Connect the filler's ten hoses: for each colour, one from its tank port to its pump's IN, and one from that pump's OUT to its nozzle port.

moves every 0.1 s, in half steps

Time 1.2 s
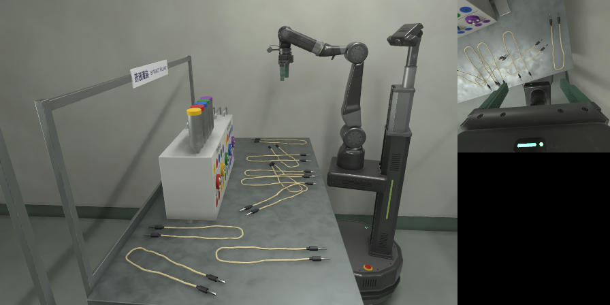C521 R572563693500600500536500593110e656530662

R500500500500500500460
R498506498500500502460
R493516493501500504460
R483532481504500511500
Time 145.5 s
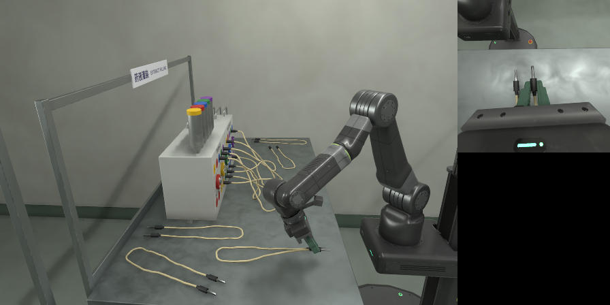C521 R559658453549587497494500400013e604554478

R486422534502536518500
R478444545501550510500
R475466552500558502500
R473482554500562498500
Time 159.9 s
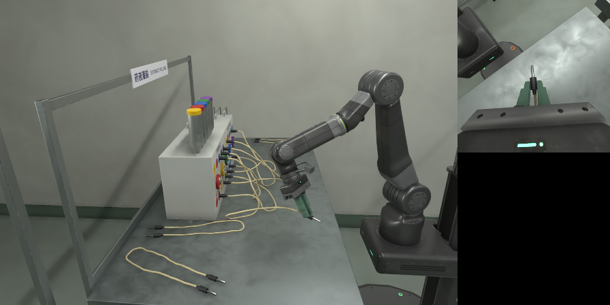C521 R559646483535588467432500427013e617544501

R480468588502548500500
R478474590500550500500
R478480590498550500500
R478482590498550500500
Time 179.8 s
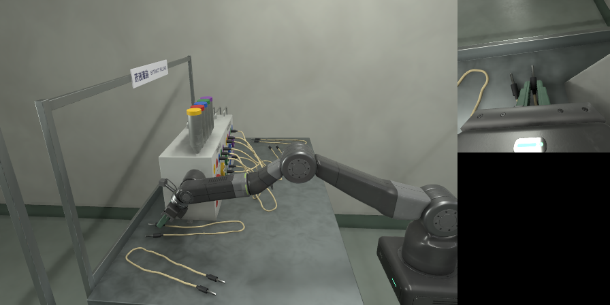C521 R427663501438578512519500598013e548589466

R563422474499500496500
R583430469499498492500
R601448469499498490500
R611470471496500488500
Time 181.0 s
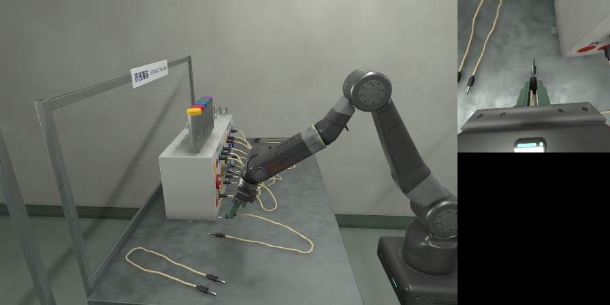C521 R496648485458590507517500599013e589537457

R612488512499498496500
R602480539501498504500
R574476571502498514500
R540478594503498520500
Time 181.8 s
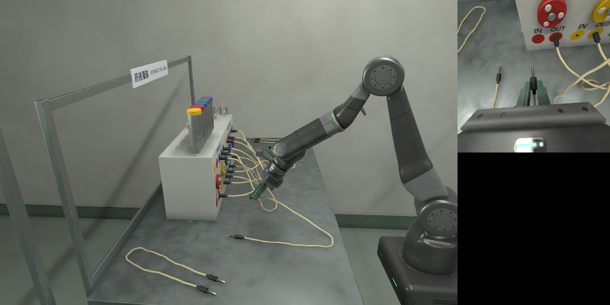C521 R513647515440580508514500599013e600533471

R420548539501498508500
R426542518
R446530507
R468516500
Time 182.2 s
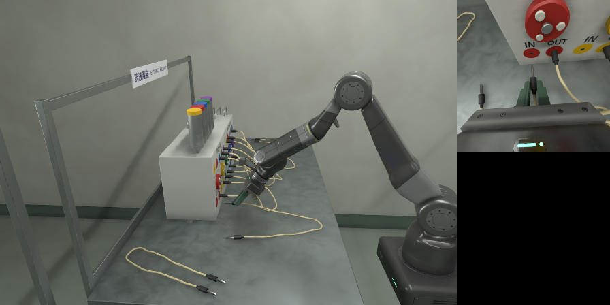C521 R498656521438578508513501599013e586543478

R486504498
hold
hold
hold
R492494501
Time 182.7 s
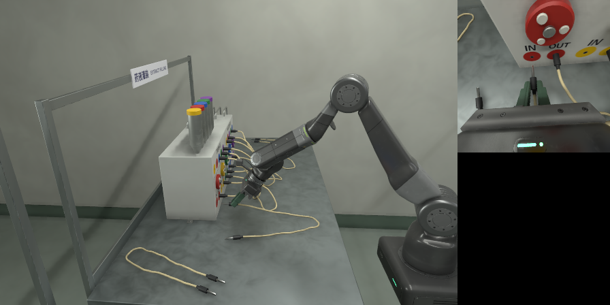C521 R495657521438578508513501599013e585544478

R480488503502502500500
R474490503
R472494504
R472496504500500502500
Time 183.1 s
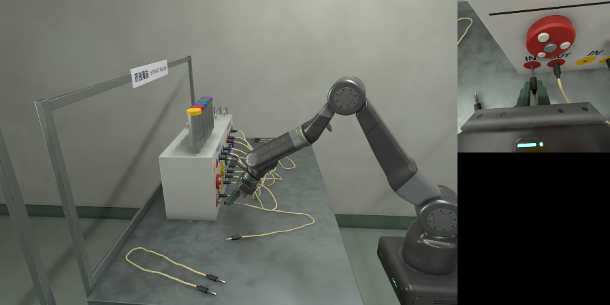C521 R491656522438578509514500599013e582546478

R468496504501500504500
R468496504501500506500
R460496505501500508500
R454496506
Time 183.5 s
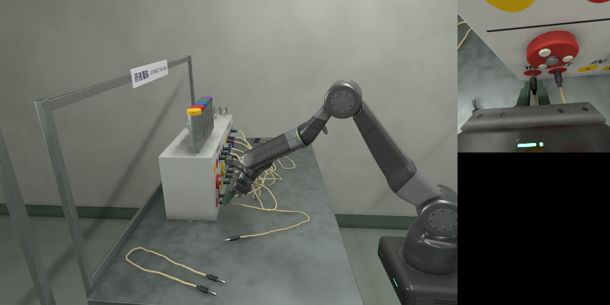C521 R486655523438578508513501599013e580548479

R448498507
R456498506504500512500
R466498504504500514500
hold
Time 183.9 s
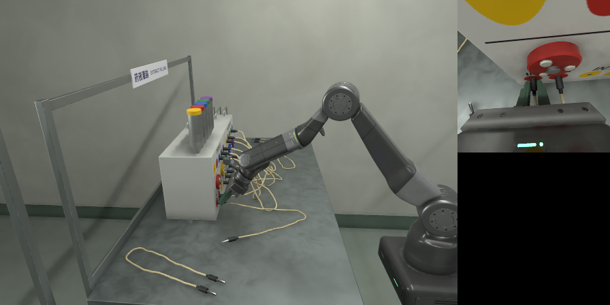C521 R483655523437577508513501599013e578550479

R473496506503502506500
R490498501502500502500
R508498499502500500500
R510498497
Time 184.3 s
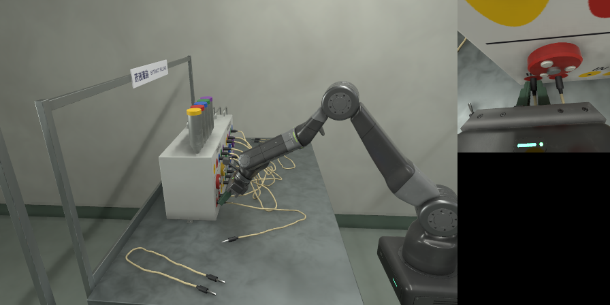C521 R483655523438578509513500599013e579549478

R510498497
hold
hold
R510498497500500498517
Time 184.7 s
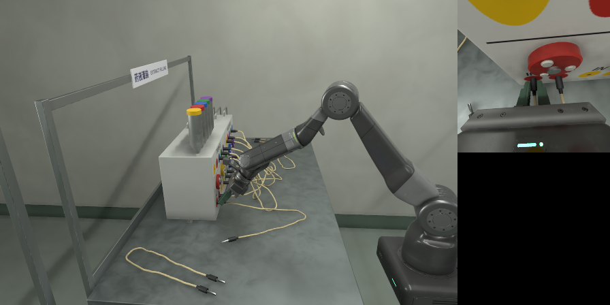C521 R483655523437577509514500599013e579549478

hold
hold
R506496499
R506496499
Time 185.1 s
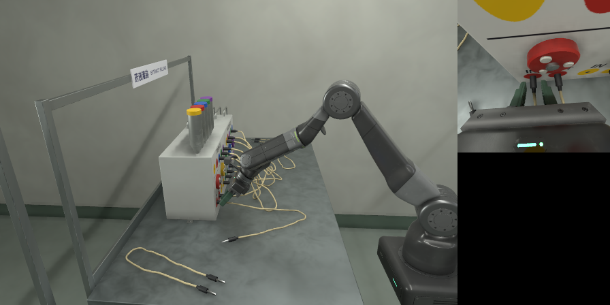C521 R484655523438578509514500599030e579548478

R514490496500500498500
R531474494499500496500
R551456491499500494500
R571448485499498490500
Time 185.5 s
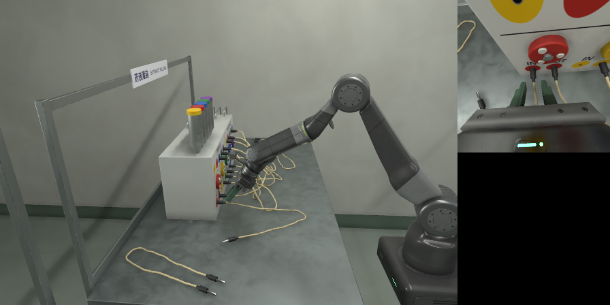C521 R493649522441580508513500599030e585543476

R579444473498494486500
R577450456498488482500
R564466435497482478500
R542486420499474476500
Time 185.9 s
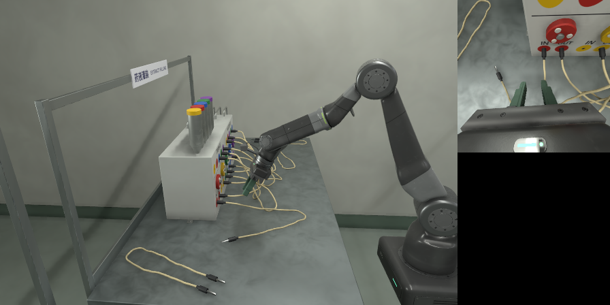C521 R508640510452588501502500600030e598533470

R516502409501470476500
R490510409501470476500
R465510414503470477500
R447514422503470479500
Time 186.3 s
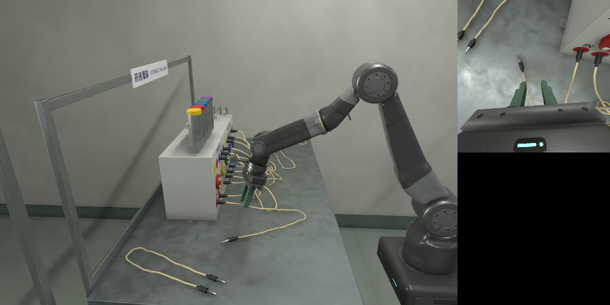C521 R503642491469595494479499598030e594534464

R438520429504472481500
R444534445504478485500
R461552461503486490500
R481554478501492496500
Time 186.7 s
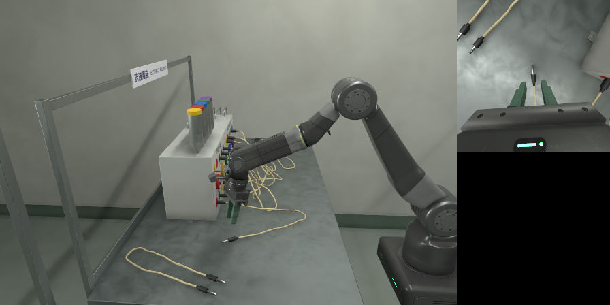C521 R493651480481598493465500594030e580543459

R493542493500496500500
R502522500
R502508502
hold
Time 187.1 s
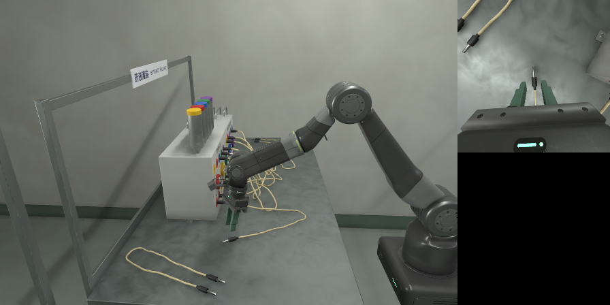C521 R492656480480598492464500593030e577546459

hold
hold
R504504499497500508500
R504512499492502519500
R508520499486502532500
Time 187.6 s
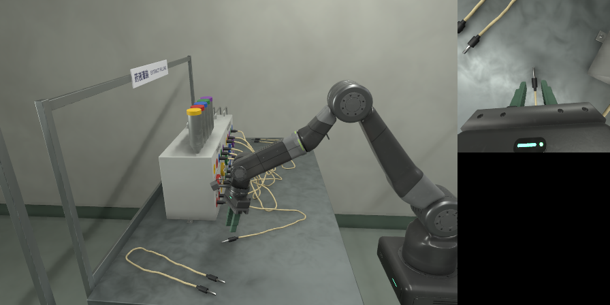C521 R493657480476597491464500593030e578545460

R510528501483502543500
R510534503487502540500
R508538503490502530500
R504534501494502517500
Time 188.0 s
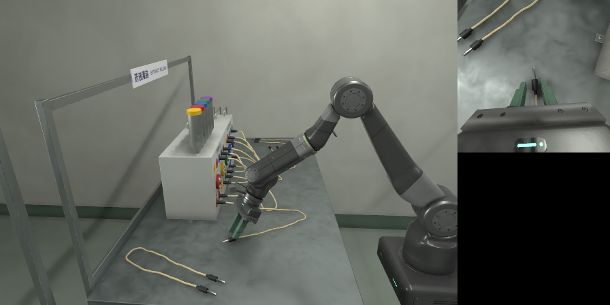C521 R494665480448583481466500594030e580544466

R502526502
R502512498
hold
hold
R502498498500500500470
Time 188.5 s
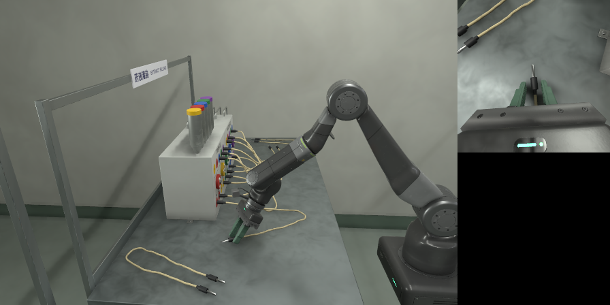C521 R494669481446582481467500594030e578546467

hold
R502498500
hold
hold
hold
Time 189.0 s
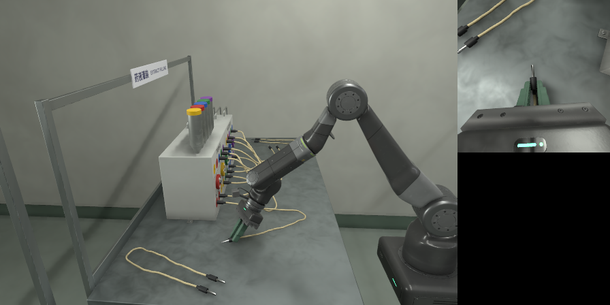C521 R494669481446582481467500594013e578546467

R502496500
R502486500
R502470500
R502444500
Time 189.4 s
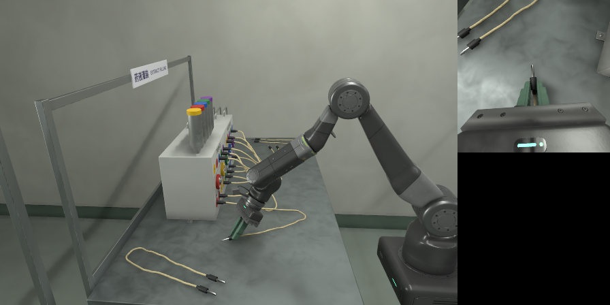C521 R494666481446582481467500594013e580544467

R509422505
R525410519500504500500
R543410535500510500500
R559422549500516500500
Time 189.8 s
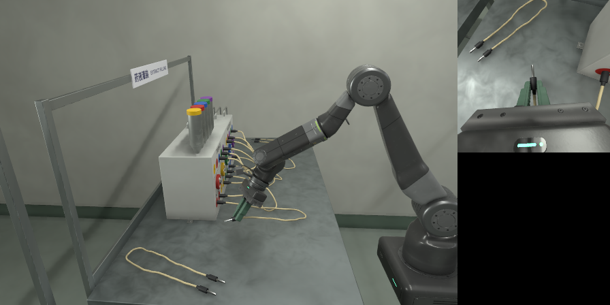C521 R499647485445582483470500595013e594535465

R570438559500518500500
R571452567500520500500
R566456574500522500500
R551456582502522500500
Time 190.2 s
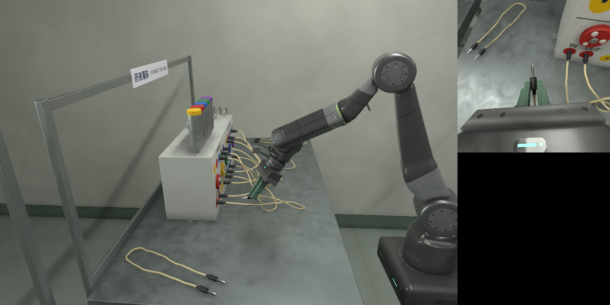C521 R514635500443582491485501599013e609528466

R534454588502524498500
R510454593500524498500
R486454595500524500500
R461460590502522500500
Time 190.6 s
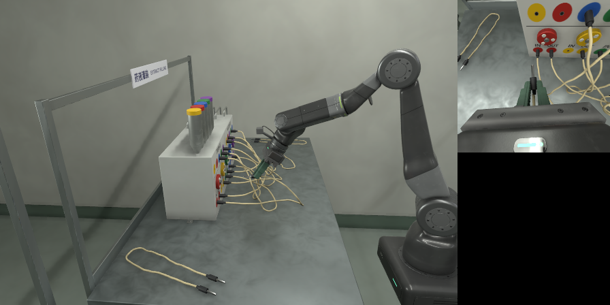C521 R517625520443582501503501600013e612527470

R442468578502518500500
R428480554500512502500
R425492530500506502500
R443498513
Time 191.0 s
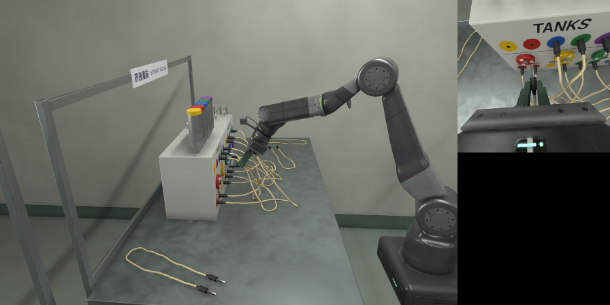C521 R502621533443582507513501599013e601533476

R466500504
R486498500
hold
hold
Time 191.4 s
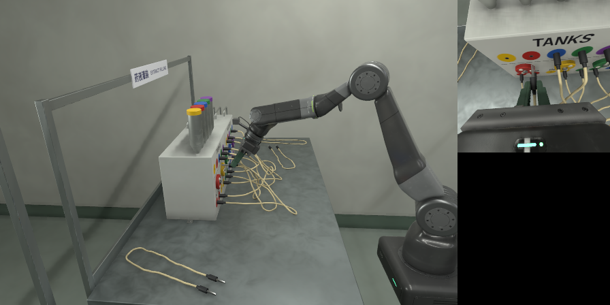C521 R497621534443582507513500599013e598535477

hold
hold
hold
R492492499
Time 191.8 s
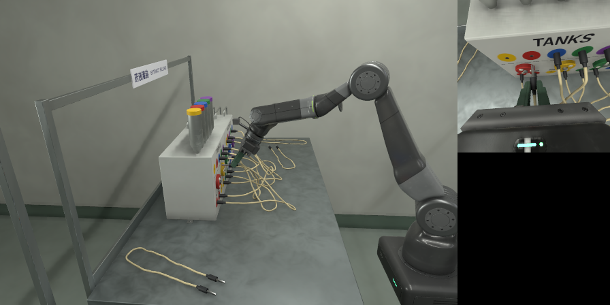C521 R497621534443582507513500599013e598535477

R480486503
R474490503
R472494502
R472496502502500502500
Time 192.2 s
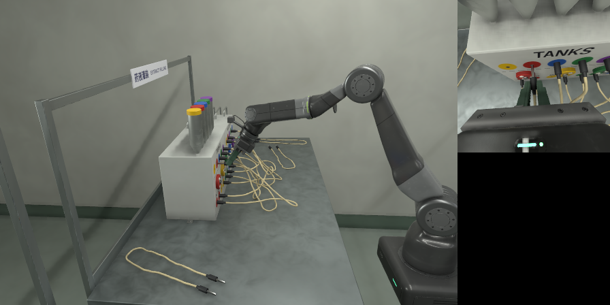C521 R491619535443582507513500599013e594538478

R470496504503502504500
R468498504501502506500
R460498505501500510500
R456496506501500508500
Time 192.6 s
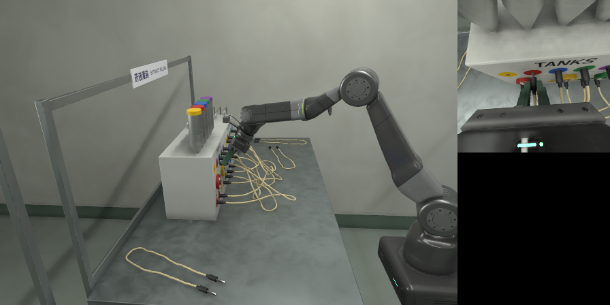C521 R488619536443582507513500599013e591540479

R446496507
R450498507504502512500
R466498504504500516500
R468496504504500514500
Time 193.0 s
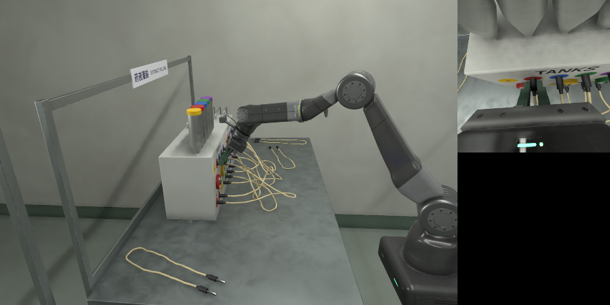C521 R484619536442581507513501599013e588542480

R472498504503500506500
R490498501502500502500
R508498499502500502500
R512498498
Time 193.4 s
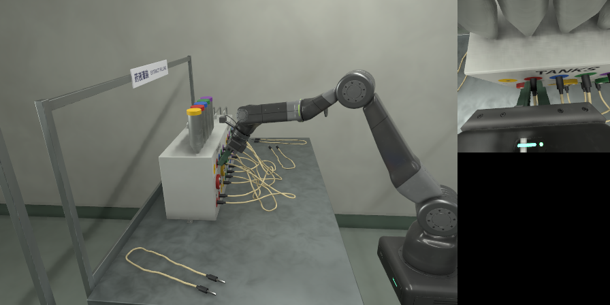C521 R484619536443582508513500599013e589541479

R510498497500500500500
hold
hold
R510498497500500498522
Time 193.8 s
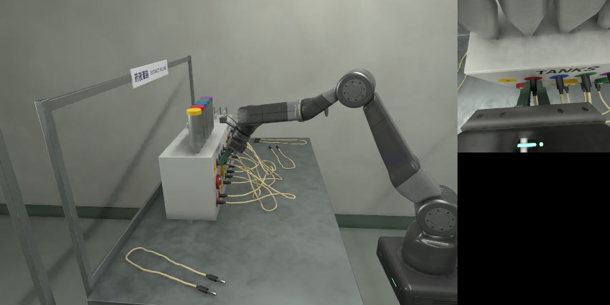C521 R484619536442581508513500599013e590541479

hold
hold
hold
hold
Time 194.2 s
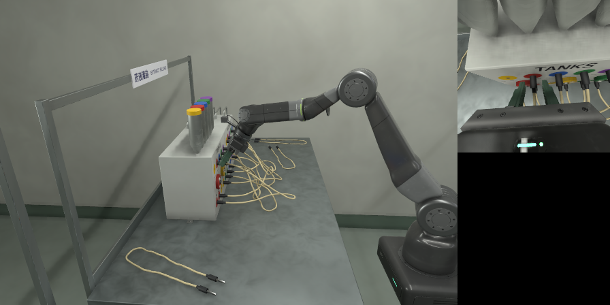C521 R486619536443582508513500599035e590540479

hold
R508494497
R518488496
R537478491500498500500
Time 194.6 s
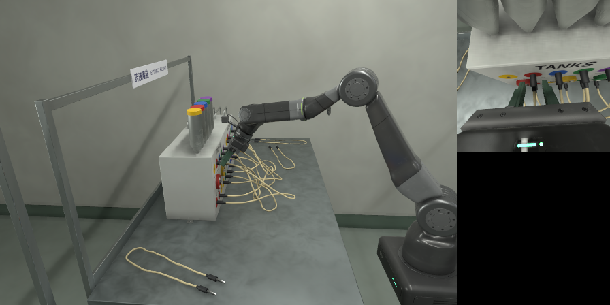C521 R487619536443582508513500599035e592539478

R560468484500494500500
R572468466500484498500
R571480444499470494500
R557496428499456492500
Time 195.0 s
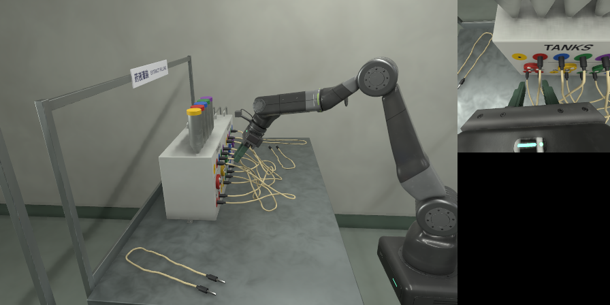C521 R500613530443582503504500600035e603532474

R540510422501450490500
R530518419501446490500
R524522418503444492500
R522524420503446492500
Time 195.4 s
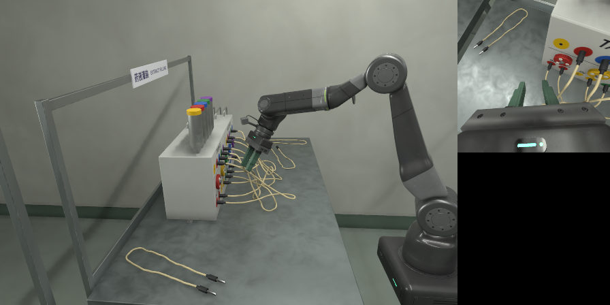C521 R509616511453586481461499592035e606530471

R522524419503446492500
R520524419503446494500
R516524421505446493500
R510524422507444493500
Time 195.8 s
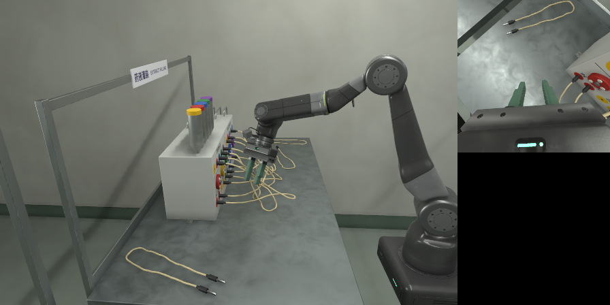C521 R513622494469590468427500568035e603531468

R502524421507444495500
R492524422507446495500
R482524426507446495500
R472524427508446497500
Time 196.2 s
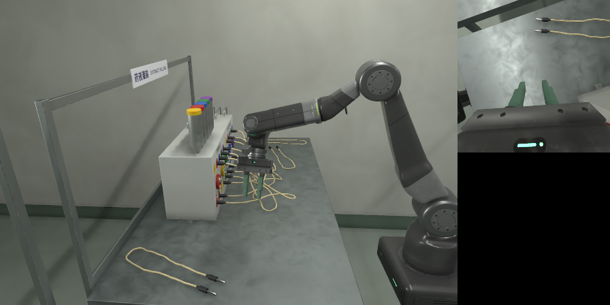C521 R511628477488593464405500532035e595534464

R465522430508448499500
R459522433506450499500
R453522436506450499500
R449522436508450501500
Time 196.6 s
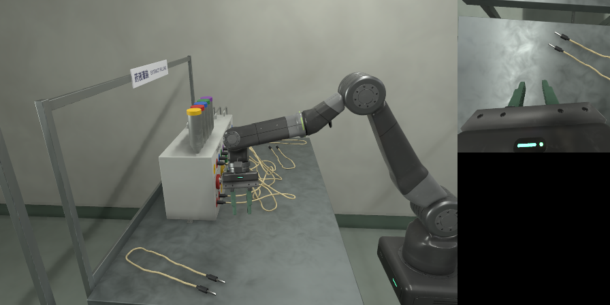C521 R501633462503595468400501492035e582541457

R449522436508450503500
R451522436506450503500
R449524436506450503500
R450530438507450505500
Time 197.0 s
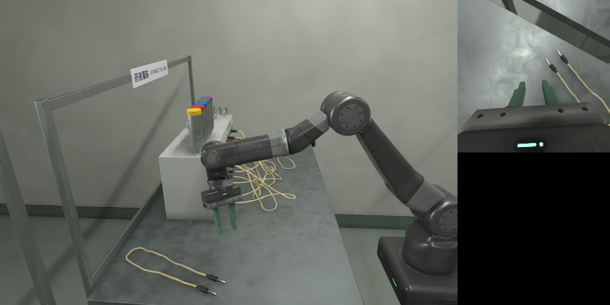C521 R490639447513596477411501454035e570552448

R452536440507452505500
R461546449505460505500
R471558461503470504500
R483556478500482502500
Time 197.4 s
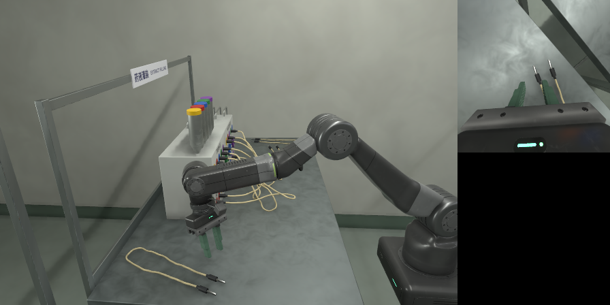C521 R481647437515598485428500431035e560565440

R493542491500492502500
R500524500
hold
hold
